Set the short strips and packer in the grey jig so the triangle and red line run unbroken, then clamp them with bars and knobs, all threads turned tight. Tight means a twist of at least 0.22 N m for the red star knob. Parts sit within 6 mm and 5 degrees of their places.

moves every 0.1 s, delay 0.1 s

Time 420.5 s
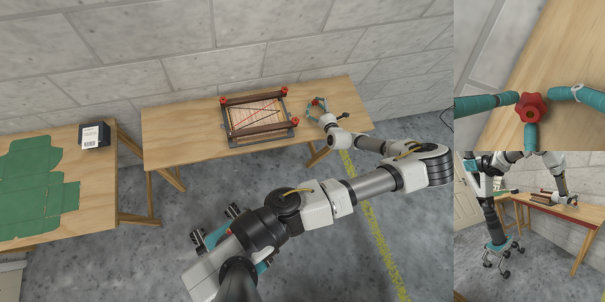C570 R615741408496539592502592461038t500480699i523515699m476515699e629639290 E466569

Ri498498498
Ri501498496m503500499
Ri505499496
Ri505499496m504500499
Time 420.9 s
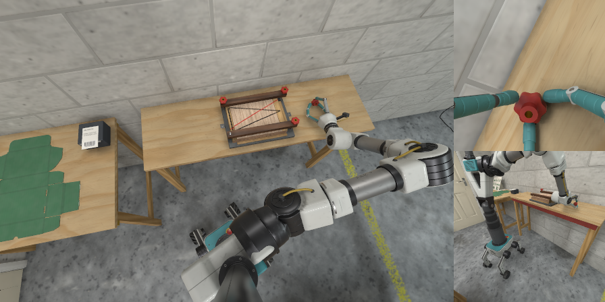C570 R615741408496539592502592461035t500479699i522514698m478514699e629639290 E466569

Ri503500498
Ri499501501m502498499
R499498498
hold
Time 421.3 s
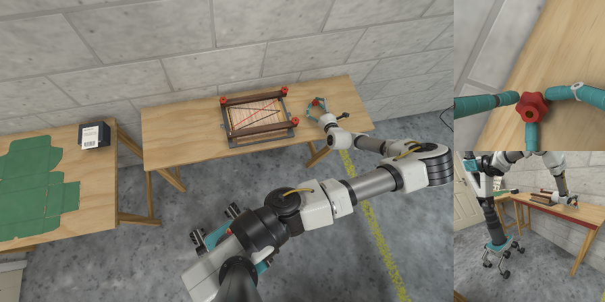C570 R614741408496539592502592461036t500480699i525513696m480515699e629639290 E466569

R499498496
R499498496
R499498495
R499498495
